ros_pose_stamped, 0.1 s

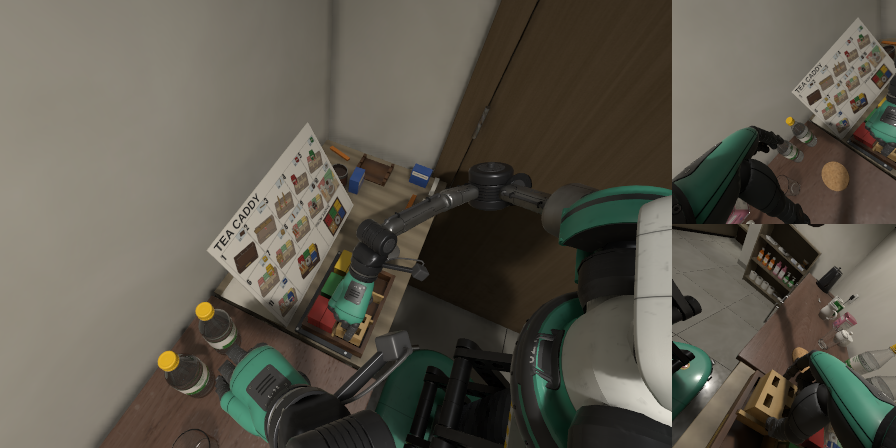R 393 -8 92, 0 0 -100, 1 100 0, 37, tips 15 11 124, 15 81 126, 6 45 62, -10 43 56, -22 42 51. L 430 205 356, 0 0 -100, -96 27 0, 96, tips 15 12 123, 21 -106 124, 4 -106 125, -13 -107 122, -28 -104 102. Base. Camera 346 254 848, 21 -53 -82, -90 -42 4
right_pose: {position: {x: 0.3928, y: -0.0083, z: 0.0919}, orientation: {x: -0.005, y: -1.000, z: -0.001, w: 0.002}}
right_gripper: {position: 0.0371}
right_thumb: {thumb_x: 0.0150, thumb_y: 0.0108, thumb_z: 0.1243}
right_index: {index_x: 0.0152, index_y: 0.0809, index_z: 0.1255}
right_middle: {middle_x: 0.0064, middle_y: 0.0450, middle_z: 0.0623}
right_ring: {ring_x: -0.0099, ring_y: 0.0431, ring_z: 0.0557}
right_little: {little_x: -0.0218, little_y: 0.0417, little_z: 0.0508}
left_pose: {position: {x: 0.4295, y: 0.2047, z: 0.3555}, orientation: {x: -0.604, y: 0.797, z: 0.001, w: 0.002}}
left_gripper: {position: 0.0960}
left_thumb: {thumb_x: 0.0151, thumb_y: 0.0120, thumb_z: 0.1231}
left_index: {index_x: 0.0211, index_y: -0.1057, index_z: 0.1242}
left_middle: {middle_x: 0.0040, middle_y: -0.1062, middle_z: 0.1253}
left_ring: {ring_x: -0.0125, ring_y: -0.1069, ring_z: 0.1215}
left_little: {little_x: -0.0281, little_y: -0.1044, little_z: 0.1022}
base: {forward: 0.0000, left: 0.0000, turn_left: 0.000}

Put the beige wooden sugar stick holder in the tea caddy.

right_pose: {position: {x: 0.3924, y: -0.0078, z: 0.0790}, orientation: {x: -0.006, y: -1.000, z: -0.001, w: 0.001}}
right_gripper: {position: 0.0216}
right_thumb: {thumb_x: 0.0152, thumb_y: 0.0235, thumb_z: 0.1233}
right_index: {index_x: 0.0161, index_y: 0.0692, index_z: 0.1246}
right_middle: {middle_x: 0.0064, middle_y: 0.0450, middle_z: 0.0622}
right_ring: {ring_x: -0.0100, ring_y: 0.0434, ring_z: 0.0556}
right_little: {little_x: -0.0211, little_y: 0.0409, little_z: 0.0515}
left_pose: {position: {x: 0.4293, y: 0.2045, z: 0.3559}, orientation: {x: -0.604, y: 0.797, z: 0.001, w: 0.002}}
base: {forward: 0.0000, left: 0.0001, turn_left: 0.000}
